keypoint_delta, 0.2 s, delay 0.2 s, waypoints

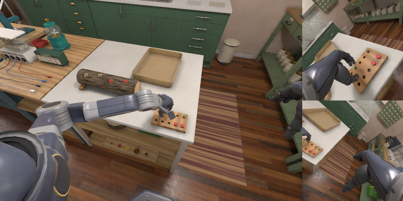R 349 305 207, 0 100 0, 27 0 96, 96, tips 15 -12 123, 21 106 124, 4 106 125, -13 107 122, -28 104 102. L 72 577 409, 6 100 6, -63 8 -77, 35, tips 15 -22 124, 23 -72 125, 7 -72 125, -10 -41 66, -21 -39 59. Camera 669, 0 77 64, 100 0 0

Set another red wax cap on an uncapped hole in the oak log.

R500500500501500500501500500 L562525475478497489496505484t500500500i501499500m500500500r500500500l500500500
